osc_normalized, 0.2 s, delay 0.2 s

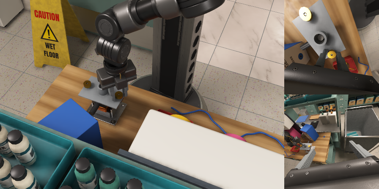R 443 -373 428, 74 34 -58, 42 -91 -1, 110. L 512 112 120, 1 1 -100, -83 55 0, 31. Camera 1029 536 972, -51 -33 -79, -54 84 -1

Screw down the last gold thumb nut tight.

[0.000, 0.000, 0.000, 0.000, 0.000, 0.000, -1.00, 0.001, -0.001, 0.074, 0.000, 0.000, 0.000, 0.27]
